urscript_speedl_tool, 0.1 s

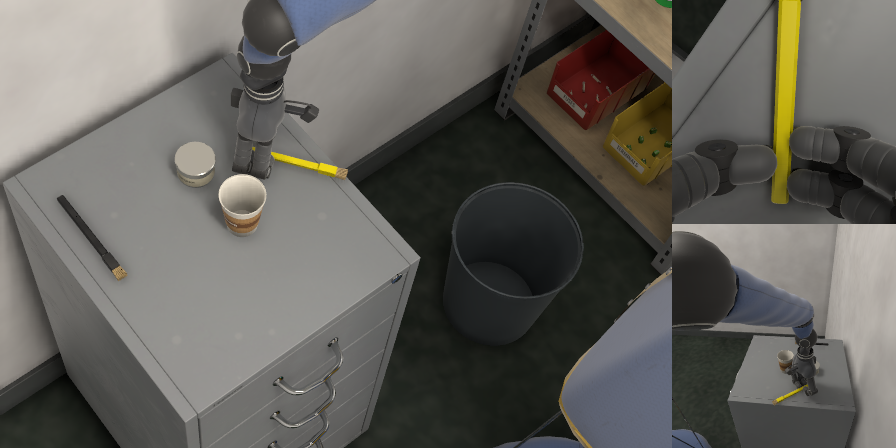R -2 1537 1009, 0 100 0, -26 0 -97, 7, tips 0 -16 158, 15 13 160, -15 13 159. Camera 1540, 7 86 50, 100 -8 0

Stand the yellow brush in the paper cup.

speedl(in_tool([0.003, 0.002, -0.124, 0.00, 0.00, 0.00]), a=5)
rq_move(255)
set_thumb([0.000, 0.000, 0.000])
set_index([0.000, 0.000, 0.000])
set_middle([0.000, 0.000, 0.000])
